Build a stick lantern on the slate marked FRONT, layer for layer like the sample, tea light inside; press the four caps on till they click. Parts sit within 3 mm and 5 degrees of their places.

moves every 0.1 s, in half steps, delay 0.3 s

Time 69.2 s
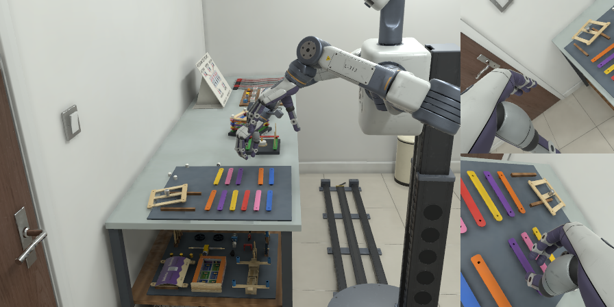C521 R506666660500600500407500464017t515531625i524563625m506563626r490540566l479539560e572610740 L521600545500600500598500480096t515512623i521394624m504394625r487393622l472396602e604574485

R487522385500536500500i500501500m500501500e451538371
R489522389500534500500t500498500i500501500m500501500e462532371
R490522392500534500500i500501500e472528369
R493524417500526500500t500499500e485520395
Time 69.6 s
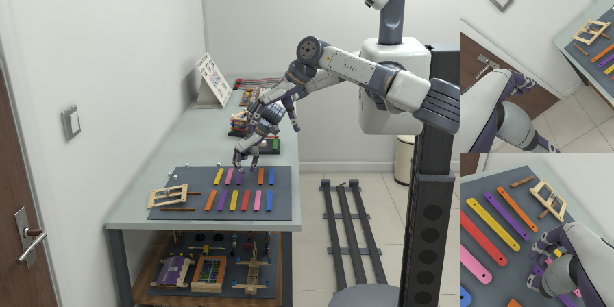C521 R503671637500600500401500489021t515529625i524565625m506565626r490540566l479539560e558618717 L521600545500600500598500480096t515512623i521394624m504394625r487393622l472396602e604573485

R496530450500514502500e497516436
R498528481500506502500
hold
R500504502500500500500
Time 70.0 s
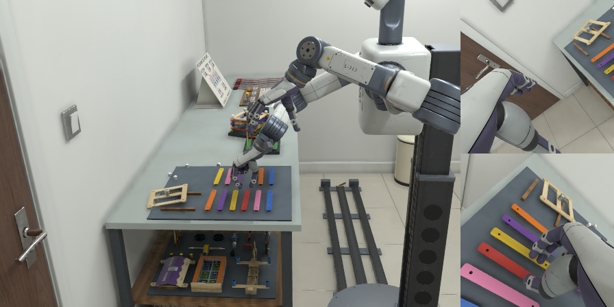C521 R501675616501600500401501512023t515528625i524566625m506566626r490540566l479539560e552624692 L521600545500600500598500480096t515512623i521394624m504394625r487393622l472396602e604573485

hold
R500500500
R500502500
R500512500
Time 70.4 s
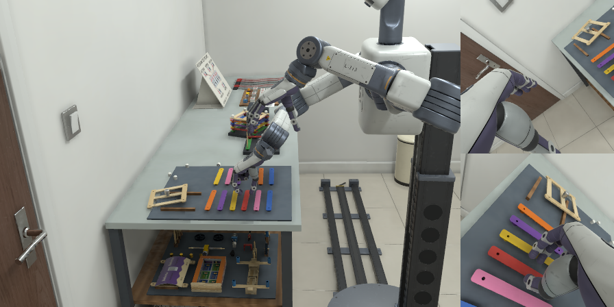C521 R501679613500600500401500514023t515528625i524566625m506566626r490540566l479539560e552626689 L521600545500600500598500480096t515512623i521394624m504394625r487393622l472396602e604573485

R500524498
R500530498
R500528498
R500522500
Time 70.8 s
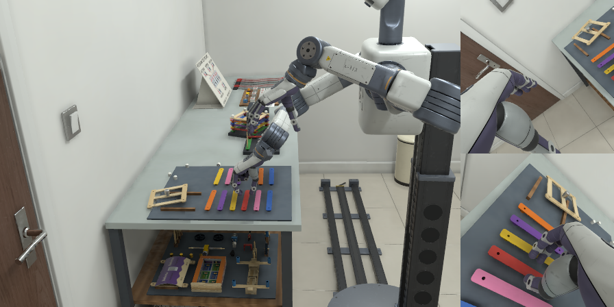C521 R501680613500600500401500514023t515528625i524566625m506566626r490540566l479539560e553626689 L521600545500600500598500480096t515512623i521394624m504394625r487393622l472396602e604573485

R500516500
hold
R500504500
hold
